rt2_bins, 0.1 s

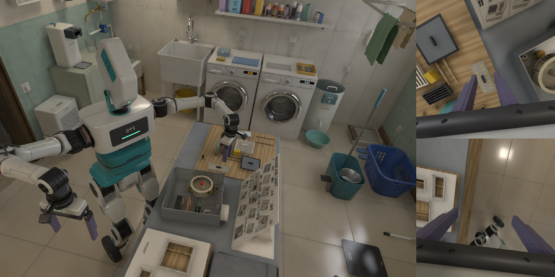R 449 -409 270, 0 0 -100, -82 -58 0, 128. L 439 410 129, -1 -1 -100, 28 -96 0, 40. Base. Camera 1095 -477 1105, -53 58 -61, 70 71 7

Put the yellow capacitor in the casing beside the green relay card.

0 128 128 128 128 128 128 0 122 145 128 128 127 146 176 128 128 128
